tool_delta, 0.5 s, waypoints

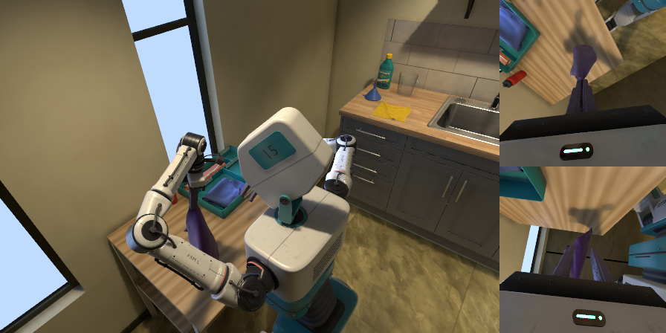R -77 926 966, -58 47 -67, 75 0 -66, 39. L -254 751 757, -19 98 -1, 34 6 -94, 3. Base. Camera 1132, -4 62 79, 100 7 0

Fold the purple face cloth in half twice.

R500500500 L499505504498479512497 B500500500
